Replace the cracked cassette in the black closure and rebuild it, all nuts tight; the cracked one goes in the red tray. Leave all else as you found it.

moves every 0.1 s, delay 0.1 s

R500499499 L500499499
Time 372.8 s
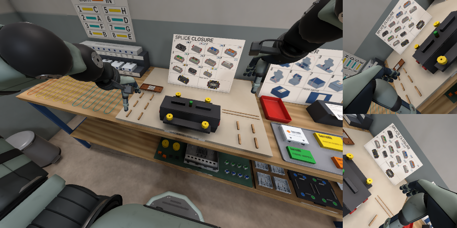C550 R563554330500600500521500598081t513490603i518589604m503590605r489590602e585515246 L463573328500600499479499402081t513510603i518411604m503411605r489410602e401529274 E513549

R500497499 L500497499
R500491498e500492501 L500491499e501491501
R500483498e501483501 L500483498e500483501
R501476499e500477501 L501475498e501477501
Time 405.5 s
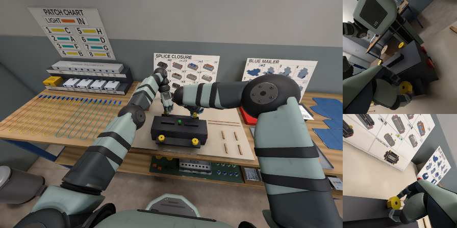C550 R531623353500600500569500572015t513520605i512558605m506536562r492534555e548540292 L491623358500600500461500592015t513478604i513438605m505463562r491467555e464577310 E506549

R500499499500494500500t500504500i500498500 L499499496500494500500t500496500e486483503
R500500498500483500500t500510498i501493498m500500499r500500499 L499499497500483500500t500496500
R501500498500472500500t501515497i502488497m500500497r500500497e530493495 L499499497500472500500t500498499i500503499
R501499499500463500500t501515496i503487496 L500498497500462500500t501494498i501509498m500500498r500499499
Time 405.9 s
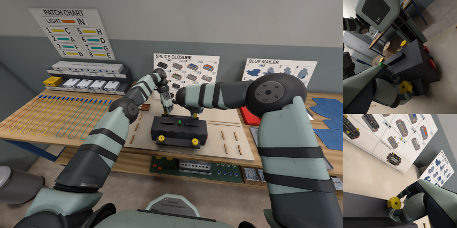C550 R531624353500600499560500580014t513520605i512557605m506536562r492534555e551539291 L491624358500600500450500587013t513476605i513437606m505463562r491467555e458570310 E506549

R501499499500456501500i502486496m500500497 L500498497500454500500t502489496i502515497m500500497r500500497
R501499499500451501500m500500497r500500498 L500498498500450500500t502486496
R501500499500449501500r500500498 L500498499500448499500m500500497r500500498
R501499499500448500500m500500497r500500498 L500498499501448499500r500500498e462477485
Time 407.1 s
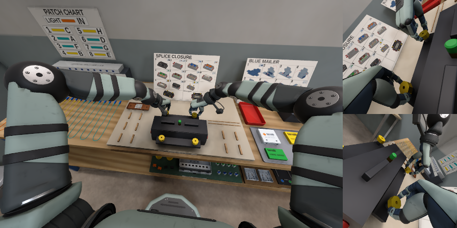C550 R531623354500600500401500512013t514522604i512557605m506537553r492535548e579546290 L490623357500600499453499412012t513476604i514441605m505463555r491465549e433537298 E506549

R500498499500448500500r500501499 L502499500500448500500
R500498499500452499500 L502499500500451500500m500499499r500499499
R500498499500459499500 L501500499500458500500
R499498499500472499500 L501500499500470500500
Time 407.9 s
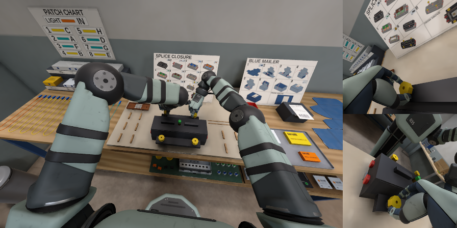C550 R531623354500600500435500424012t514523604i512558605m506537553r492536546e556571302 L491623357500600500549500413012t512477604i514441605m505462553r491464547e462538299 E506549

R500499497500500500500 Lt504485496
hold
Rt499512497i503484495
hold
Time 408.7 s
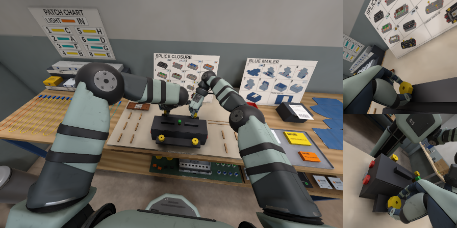C550 R531623354500600499435499424014t513522604i513559606m506537553r492536546e555571302 L491623357500600500549500413014t512478605i513440605m505462553r491464547e462538300 E506549

Ri500500499 Li500499500
R499499497501501499500t500498500 L499500499t501500500i500498500
R500499497500502499500t500497500i500502500 L499500499500501500500t501502500i500497500
R500499497500503500500t500497500i500503500 L499499499500503500500i500498500
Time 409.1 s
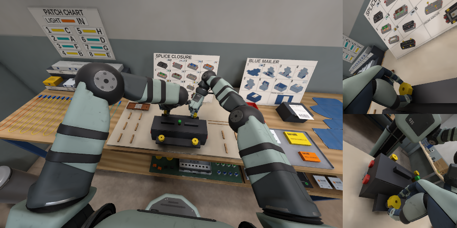C550 R531623354500600500434500425016t513520604i512560605m506537553r492536546e556570301 L491623357500600500548500412017t512480605i513439605m505462553r491464547e462538299 E506549

R500499497500510500500 L499499499500510500500i501500500
R500499497501525500500t500498500i500501500m500499503r500499503 L500499499500525500500i500502500
R500499497500539500500m500500505r500498505 L499499499500539500500
R500499497500547500500i500499500m500500505r500498506 L498498499500546500500i500501500
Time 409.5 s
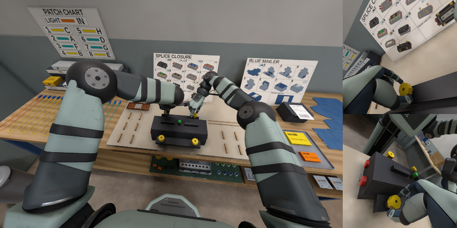C550 R531623354500600500422500437020t513518604i512563605m506537554r492536547e562563300 L491623357500600500532500405019t512482605i514438605m505462553r491464547e457536299 E506549

R500499498500550500500m500500505r500499505 L498498499500549500500
R500499499501551500500t500499500m499500504r500500504 L499499500500551500500
R500500499501551500500m499500503e526475479 L499499501500552499500t500502500i500499500m500501504r500501503e457514502
R500500499501550500500m500500502 L499499501500551499500i499499500m500502506r500501504
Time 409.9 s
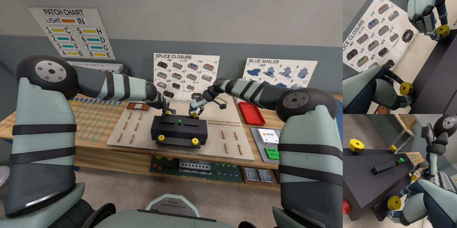C550 R531623354500600499401500512020t512517604i512562605m505537561r492534554e578544290 L491623357499600499456499410019t513482605i514439605m505462553r491464547e433536298 E506549

R500500499501550500500 L499499500500551500500m500501506r500501504
R500499499501551500500m500500501 L501499499500551500500m500500505r500501505
R501499499500551500500 L500500499500551500500m500499504r500501504
R500499499500551499500 L500500499500551499500r500501504
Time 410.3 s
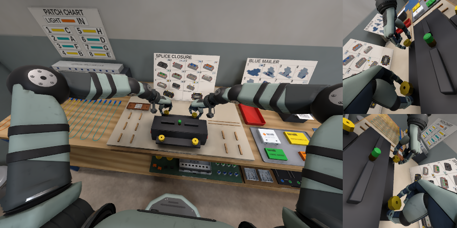C550 R531623353500600499428500569021t512516604i512562605m505537562r492534555e581538285 L491623358499600500411499455020t512484605i513438605m505464559r491465551e429540300 E506549

R500499499501551499500 L500500499500552499500
R499499499501551499500 L500500499500551500500
R499499499501551500500 L501499498500551500500
R499499500501551500500e449507514 L501499497500551500500
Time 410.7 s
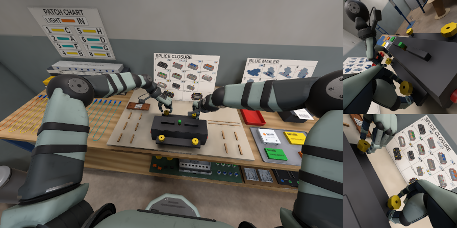C550 R531623353500600499502501600021t512516604i512562605m505537562r492534555e565532286 L491623358500600500407500536021t512484605i513438605m505463562r491466555e442553308 E506549

R499500499500549500500 L500500497500548501500
R499500498500542500500 L500500498500542501500
R499500498500531499500 L500499497500531501500e539542501
R499499498500517499500 L500499496500516500500i500501500
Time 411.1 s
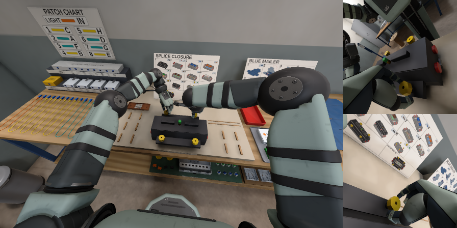C550 R531623353500600500561500579021t512516604i512562605m505537562r492534555e548537290 L491623358500600500448500585021t512484605i513437605m505463562r491466555e459571310 E506549

R499499498
hold
hold
hold
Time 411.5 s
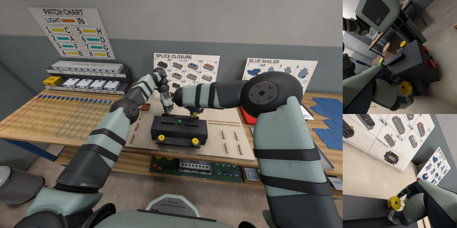C550 R531623353500600500569500573021t512516604i512562605m505537562r492534555e546538290 L491623358500600500455500589021t512484605i513437605m505463562r491466555e461573310 E506549

Lt500498500i500501500
Rt500504500i500496500 Lt500494500i500505500
R501500499500499500500 L500500496500499500500i500501500
Rt500504500i500496500 Lt500494500
Rt500503500i500496500 L499500497500499500500t500495500
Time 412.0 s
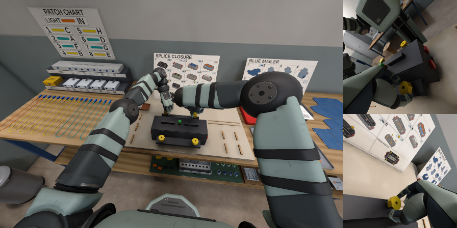C550 R531623353501600500568500573016t513519604i512560605m505537562r492534555e546538290 L491623358500600500455500589015t512479605i513438606m505463562r491466555e461572311 E506549

R500499499500499501500t500498500i500496500 Lt500495500
R500499499500497501500i500495500 L500499496500497500500t500498499i500504499
R500499499500493500500t501505499i501496499 L500499496500493500500t501493497i501510498m500500499r500500499
R500499499500481500500t501511498i502491497m500500498r500500498 L500499497500481500500t502488496i502515497m500500497r500500497
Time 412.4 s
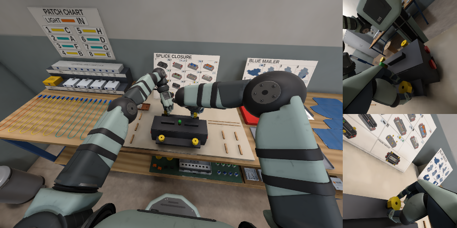C550 R531623353500600500566500575016t512518604i512557606m505537562r492534555e547538290 L491623358500600500452501588013t512477605i513439605m505463562r491466555e460571310 E506549

R500499499500467500500t501515497i502487496m500500497 L499499498500467500500t502486496
R501499499500457500500r500500497 L499498498500456500500m500500497
R501499499500452501500m500500497 L499498498500451500500m500500497r500500498
R501499499500449501500r500500498e554502491 L499498499500449500500r500500498
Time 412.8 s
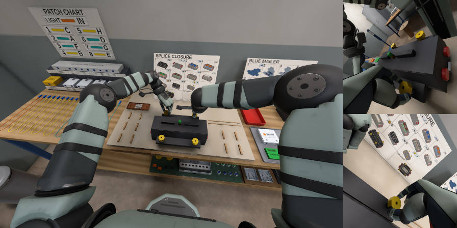C550 R531623353500600499513501599013t513521604i513556605m505537559r492534552e563533286 L491623358500600500411500546012t512476604i514440605m505463558r491466552e443554308 E506549

R501499499500449501500i502487496m500500497r500500498 L500498499500449500500m500500497r500500498
R501499499500449501500 L500498499501449500500e467481486
R501499499500449501500m500500497r500500498 L499498499501449500500m500500498r500499498
R500499499500448501500 L499498499500449500500m500500498
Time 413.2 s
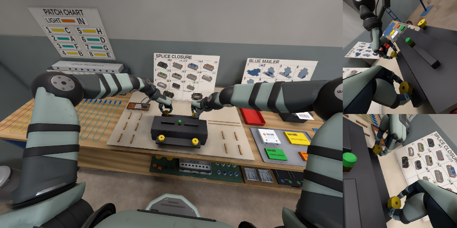C550 R531623353500600500443500582013t514521604i512556605m505537556r492534550e580536284 L491623358500600500403500474012t512476604i514441605m505463555r491466550e429544301 E506549

R501499499500448500500m500500498r500501498 L500499500500449500500
R501499499500449500500 L500499500501449500500t503485496m500499498r500499498
R500499499500449500500 L500498499501449500500
R500498499499449500500t499512497m500501499r500501499 L501499499501449500500
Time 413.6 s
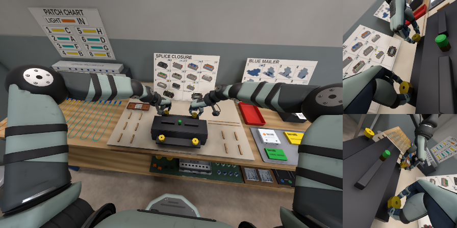C550 R531623354500600500405500531013t514521604i512557605m505537554r492535548e580542287 L491623357500600499438499421012t513477605i514441605m505462553r491465548e429539299 E506549

R500498499499449500500 L501499500500449499500
R500498499500449500500 L501499500500449499500
R500498499500450501500 L501499500500449500500
R500498499500455500500 L501500499500455501500
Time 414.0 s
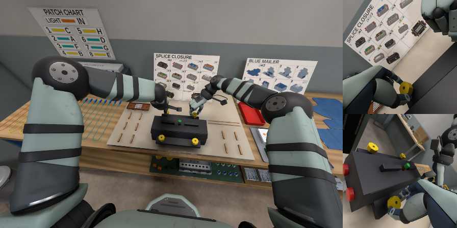C550 R531623354500600500409500459013t513522604i512557605m505538553r492536547e570554296 L490623357501600499506499400013t513478605i514442605m505462552r491464547e444535299 E506549

R500498499500464500500 L501500499501463500500
R500497498500478500500 L500500500501477500500
L500500500
L500500500499498500500
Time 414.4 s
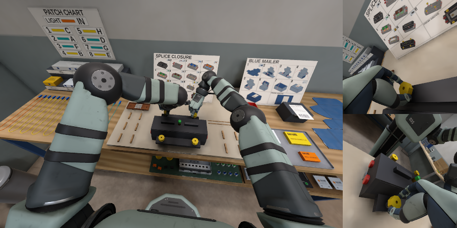C550 R531623354499600500435500424013t514523604i512558605m505538553r492536547e557571301 L490623357500600501548500412013t512477605i514442605m505462552r491464547e461538300 E506549

hold
hold
R500499497500500500500 L500500500500500500500
hold
Lt504485495i500510497
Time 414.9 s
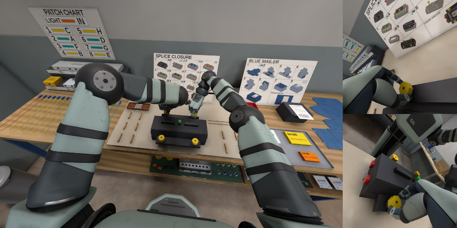C550 R531623354499600500436500423013t513523604i512558605m505538553r492536547e556571302 L491623357500600500549500413013t512477605i514442605m505462552r491464547e462539300 E506549

hold
R500499497500500500500
hold
hold
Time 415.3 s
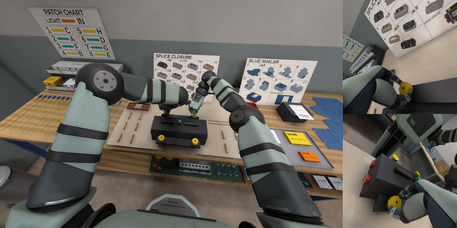C550 R531623354499600500436500423013t513523604i512558605m505538553r492536547e556571302 L490623357500600500549500413013t513478604i512442605m505462552r491464547e462539300 E506549

hold
Rt499510497i503484496r500501499
R500499498t499505499i501492499 Lt502492498i501505499
R500498498500502499500t501500500i499500500r500499500 Lt500501500i500501500
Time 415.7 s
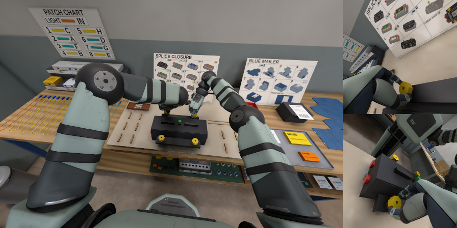C550 R531623354499600500436500423013t513522604i513558605m505538553r492536547e556571302 L491623357500600500549500413013t513478604i512442605m505462552r491464547e462539300 E506549

R500498499t501500500i500501500r500499501 Li500499500
Rt500499500
R499500498500501500500i500499500 L500500499500501500500t501500500i500499500
Rt500498500i500500499 Li500498500
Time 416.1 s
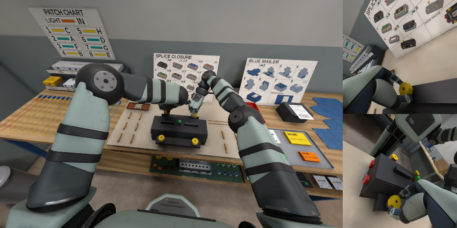C550 R531623354500600500434500425015t513521604i512561606m505538553r492535548e556572302 L491623357500600500548500413016t512480605i512441605m505462552r491464547e462539300 E506549

R500499497500502500500t500497500i500502499 L500499499500502500500t501502500i500497500
R500499497500504500500t500497500 L500499499500503500500t500502500i500498500
R500499497500513500500 L499499499500513500500i500500499
R500500497500527500500t500498500m500500501r500500501 L499499499500528500500t500502500i500501500m500500502r500500501
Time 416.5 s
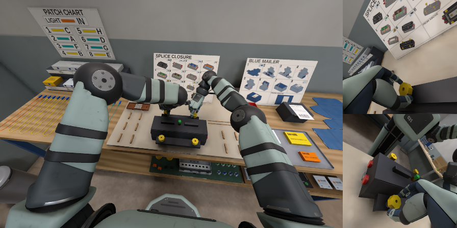C550 R531623354500600499428500431019t513519604i512563605m505538553r492536548e559568301 L491623357500600500541500409019t513482605i512438605m505462552r491464547e459538299 E506549

R501499497501539500500t500498500i500499500m500499504r500499504 L499499499500541500500i500500501m500501505r500501504
R500499497501546500500m500500505r500499504 L499499499500549500500r500501504
R500499498500550500500m500499504r500499503 L498498500500553500500m500500505r500501505
R500499499500551500500m500500503r500499502 L498498501500554500500m500500505r500501504e449510500
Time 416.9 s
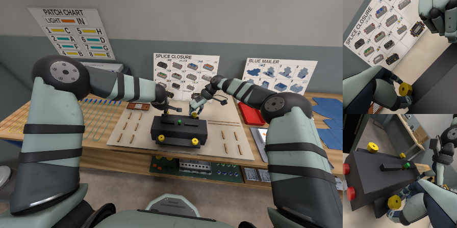C550 R531623354500600500403500477020t513517604i512562605m505537557r492534551e569554296 L491623357499600500485500401020t513483605i512438606m505463557r491465551e445535299 E506549

R500500499501551500500m500500503r500499503 L499499501500554500500r500501504
R500500499501551500500m500500503r500500503e516475480 L499500500500554499500
R501500499501551500500 L500499500500555499500m500500501
R501499499501551500500 L500499500500555500500m500500501
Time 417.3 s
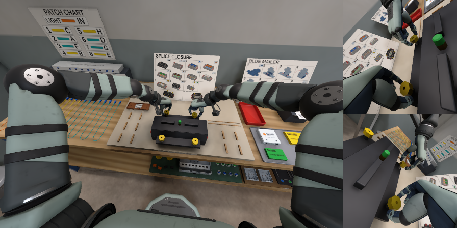C550 R531623354500600499413500549020t513517604i512562605m505537561r492534554e578541287 L491623358500600500420500440020t513483605i512438606m505463561r491467555e429539299 E506549

R500499499501551500500m500500501r500500501 L501500499500555500500
R500499499500551500500 L501500499500555500500
R500499499500551499500 L501500499500554500500
R499499499501552499500 L500500498500554500500
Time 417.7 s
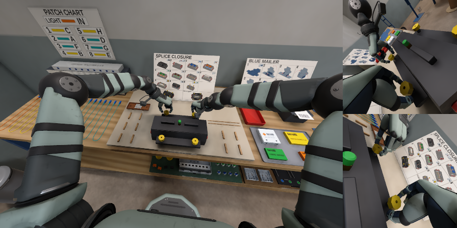C550 R532623354500600499468501595020t513517604i512562605m505536562r492534555e575533284 L491623358500600500401500515020t513483605i512438606m505463562r491466555e434546304 E506549

R499499499501550499500 L500500497500552500500
R499499499501545500500 L500500497500547500500
R499499499500541500500e461513512 L500500497500542501500e546545506
R499499499500532500500 L500499497500534501500
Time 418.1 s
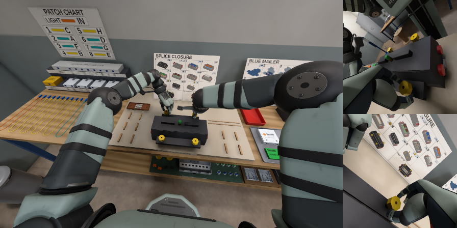C550 R532623353500600500535500594020t513517604i512562605m505536562r492534556e557531286 L491623358501600500435500576020t513483605i512438606m505463562r491466555e450561310 E506549

R499500498500523500500 L500499497500524501500i501501500
R500500498500518500500e488507503 L499499494500518500500e530531495
R500500498500517500500e492507504 L499499493501511500500e517511496
R499499499500511499500 L499497495501505500500
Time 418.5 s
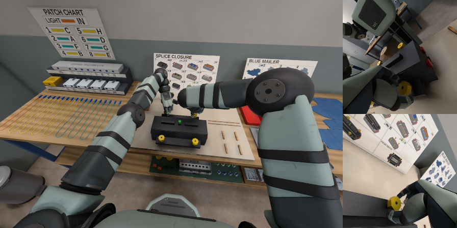C550 R531624353499600500567501574020t513517604i512562605m505536562r492534556e546537289 L491624358501600500466500594020t513483605i513437606m505463562r491466555e466577309 E506549

R499500499500505499500
hold
L499499496
hold
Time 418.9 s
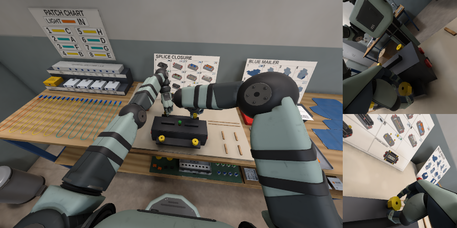C550 R531624353500600500570500571020t513517604i512562605m505536562r492534556e544538290 L491624358500600500467500594020t513483605i513438606m505463562r491466555e467577309 E506549

hold
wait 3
Rt500502500 Lt500498500i500504500
R500498498500499500500t500504500i500497500 Lt500495500i500506500
Rt500504500 Lt500495500i500506500
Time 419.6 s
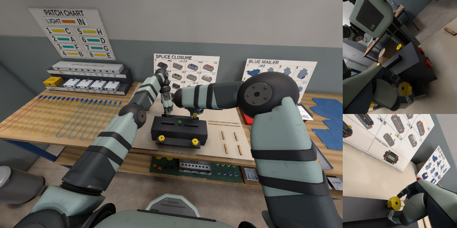C550 R531624353500600500570500571020t513517604i512562605m505536562r492534556e544538290 L491624358500600500467500594020t513483605i513438606m505463562r491466555e466577309 E506549

Rt500504500i500497500 Lt500495500i500502500
Rt500504500i500496500 Lt500495500i500501499
Rt499499500 Lt500498500i500506499
R501500499t500498500i500499500 Lt500494498i501512497m500500499r500500499
Rt500505499i501497500r500500499 Lt501489497i502517496m500500497r500500497
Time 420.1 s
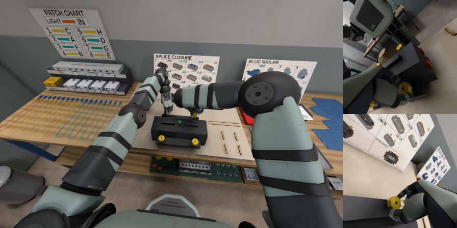C550 R531624353500600500569500572015t513520605i512558605m505536562r492534556e544538290 L491624358500600500467500594014t513478605i513440606m505463562r491466555e466577309 E506549

Rt501512497i502492498m500500498r500500498 Lt501487496i502518495
Rt501516497i502488497m500500497r500500497 Lt501487496m500500497
Rt501514497i501488497 Lm500500497r500500498
Ri501488497m500500497r500500498 Lr500500498
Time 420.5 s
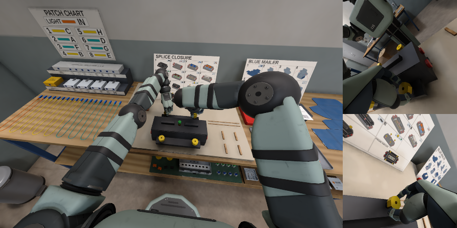C550 R531624353500600500569500572013t513521604i513557605m505537560r492534554e544538290 L491624358500600500467500594012t513477604i512442606m505463559r491466553e466577309 E506549

Rr500500498 Lm500500497r500500498
Rm500500497r500500498 Lr500500498
Rt501514496r500500498
R500500499500495500500e499502500 L499499498500496500500m500500498r500499498e497496501
R500500499500489500500m500500498r500500498e508496496 L499498500500489500500e491489502
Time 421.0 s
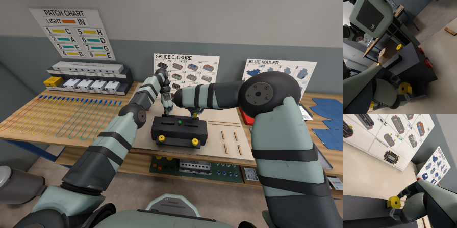C550 R531624353500600500569500572013t513522604i513557605m505537556r492534550e544538290 L491624358500600500467500594012t513477604i512442606m505463555r491466550e466577309 E506549

R501499499500482500500 L499498501500481500500
R501499499500477500500 L498498500500476500500t500488497m500499499r500499499
R501499500500475500500i502487496m500501498r500501499 L498498499501474500500
R501500500500470501500 L499498500501468500500
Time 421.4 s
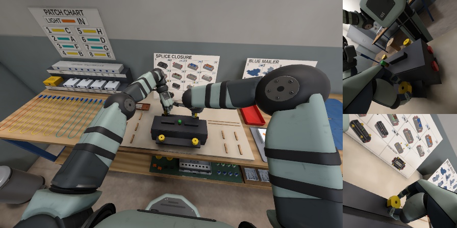C550 R531623353500600500547500588012t514522604i513557605m505537554r492534549e550534288 L491623358500600499442501582012t513476604i512441606m505462553r491465548e460566310 E506549

R501500499500461501500 L499499501500458500500
R501500499500453500500r500501499 L498499501500450500500r500499499
R500500499500450500500 L498498501500447500500
R500500500500450500500t499512497 L498498501501447500500
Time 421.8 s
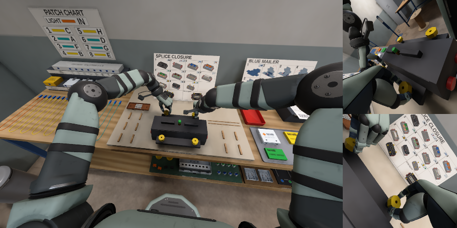C550 R531623353500600500481500598013t514523604i512558605m505538553r492536547e570531284 L491623358500600499403500525012t514476604i512441606m505462553r491464547e435554307 E506549

R500500500499450501500 L498498501501447500500
R500499499499449501500 L498498501501447500500e464502489
R500500499500449501500 L498498501500447499500t498488496
R500500499500450500500 L497498501500447499500
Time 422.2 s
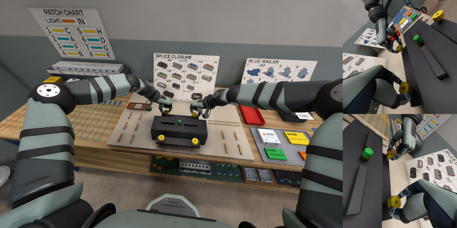C550 R531622354500600500427500568012t513523604i512558605m505538553r492536547e578535284 L491623358499600500408499461013t514477604i512443606m505462553r491464547e422553303 E506549

R500499499500449500500 L497498501501446500500
R500499499499449500500 L498498500501447500500e522491505
R500499499499450500500 L498499500501447500500t497485496
R500499498500450500500 L498499500500447500500
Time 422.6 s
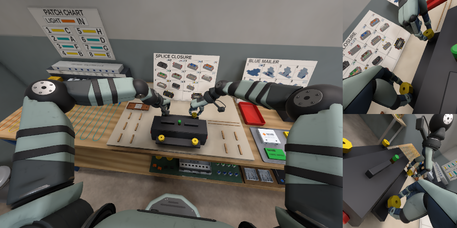C550 R531623354500600500400500502012t513523604i512558605m505538553r492536547e576545291 L491623358500600499459499409013t514479604i513444605m505462553r491464547e423550303 E506549

R499499498500450500500 L498499499500447500500e561489506
R500499498500453499500 L498499498501450501500t499485496i502513496e567486499
R500498497500460499500 L498499498501457501500e564486493
R500498497500472499500 L498499498501469501500e549492492
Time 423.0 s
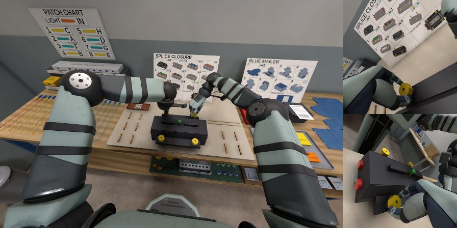C550 R531623354500600501422500438012t513524604i512559605m505538553r492536547e564562299 L491623357500600500530499405014t511479604i513445605m505462553r491464547e446545304 E506549

R500498497499486500500 L498499498500485500500
hold
L498499499t503485496
L498499499500500501500
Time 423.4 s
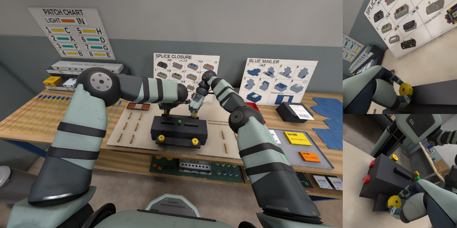C550 R531623354499600500435499424012t512524604i512559605m505538553r492536547e556572301 L491623357501600500549499413014t511480604i513445605m505462553r491464547e458542302 E506549

hold
hold
Rt500506499i501491499 L499499499t501491498i501507498e502499499
R500499497t500501500i500499500 Lt500499500i500501500e504498498
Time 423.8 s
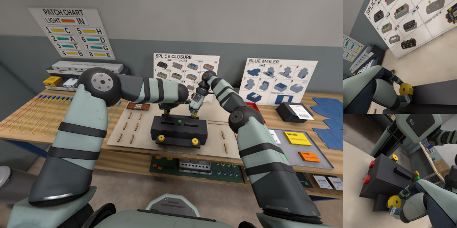C550 R531623354499600500435499424012t512524604i512559605m505538553r492536547e556572301 L490623357500600500549500413014t512480604i513445605m505462553r491464547e459543302 E506549

Rt500499500i500501500 L500499498500501500500t500501500i500499500
R500499497500501499500 Le504497498
Rt500499500i500500499 L501500498500502500500i500499500
R500499496500502500500t500499500i501500500 Lt500501500i500499500e504497497
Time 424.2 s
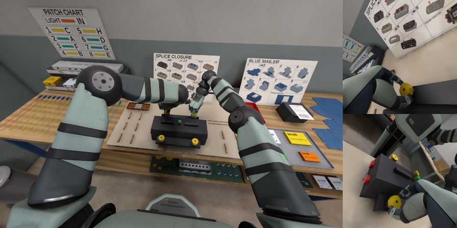C550 R531623354500600500435500424015t512522604i512561605m505538553r492536547e556573301 L490623357500600500549500413017t512482605i513443605m505462553r491464547e460541301 E506549

R500499496500503500500t500497500i500502500 L500500499500503500500t500504500i500496500
R500499497501507500500i500502500 L500499499500506500500i500496500e498495497
R500500498501520500500 L500499499500515500500t500502500m500501502r500501502
R500499497500534500500t500497500m500499504r500499504 L499499499500525500500m500501505r500501504
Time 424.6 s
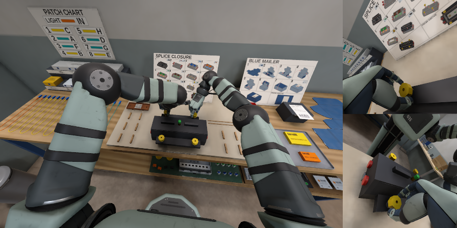C550 R531623354500600500425500434018t512520604i512563605m505538553r492536547e561567300 L491623357499600500538500408022t512485605i513439606m505462553r491464547e458538299 E506549

R500499497500544500500i500499500m500500505 L499498499500533500500t501499500r500501504
R499499498500550500500t500497500m500500505r500499505 L498498499500537499500m500500505r500501505
R500499498501552500500m500500505r500499504e527459477 L498499500501538499500m500500505r500501504
R500499499501552500500i501500500m500500504r500499504 L498499500501539500500r500501504
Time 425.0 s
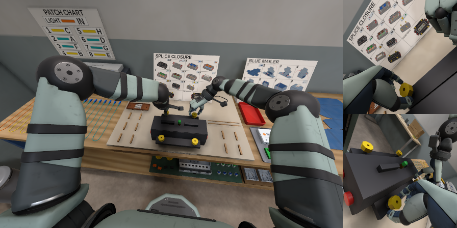C550 R531623354500600499400500497020t512517604i512562605m505537559r492534553e573547293 L491623358500600500489500401021t513484605i513438606m505463560r491466553e442535299 E506549

R500500498501552500500m500500503 L499499500500539500500
R500500499501552500500m500500502 L500499500500539500500
R500499499501552500500 L499500500500539500500
R500499499500552500500 L499499500500539500500
